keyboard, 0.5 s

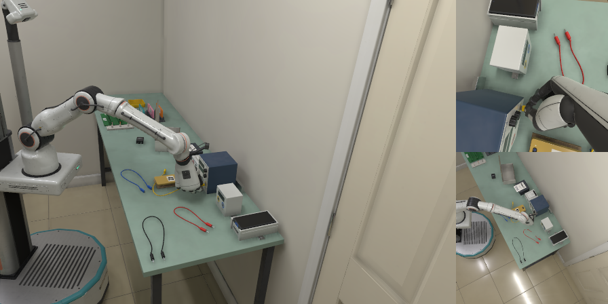R -64 900 1483, 17 59 79, 18 77 -61, 0, tips 35 76 168, 32 97 182, 9 62 105, -14 57 94, -30 55 84. Base. Camera 962, 4 44 90, 100 -9 0

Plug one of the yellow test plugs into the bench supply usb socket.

> a1
